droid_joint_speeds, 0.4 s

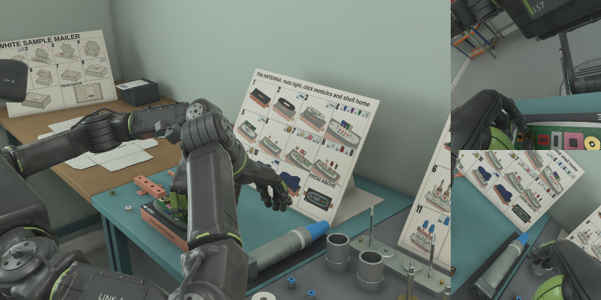R joints 109 72 -73 122 -91 88 -139, 410 -274 153, 1 1 -100, 98 18 1, 96, tips 15 -12 123, 21 106 124, 4 106 125, -13 107 122, -28 104 102. L joints 92 8 -77 71 124 -97 -77, 410 -44 55, 0 1 -100, 84 55 0, 3, tips 18 -33 107, 19 -57 108, 6 -45 63, -10 -42 56, -22 -41 51. Torso joints 232. Base. Camera -93 -928 641, 53 75 -40, 80 -59 -6

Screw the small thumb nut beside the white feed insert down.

[-0.01, 0.00, 0.00, 0.01, -0.01, 0.00, 0.01, 0.00, 0.000, 0.000, 0.000, 0.000, 0.000, 0.000, 0.000, 0.000, 0.000, 0.000, 0.000, 0.000, 0.000, 0.000, 0.000, 0.23, -0.38, -0.39, -0.47, 0.20, -0.57, -1.24, 0.99, 0.000, 0.000, 0.000, 0.000, 0.000, 0.000, 0.000, 0.000, 0.000, 0.000, 0.000, 0.000, 0.000, 0.000, 0.000, 0.004, 0.000, 0.000, 0.000]
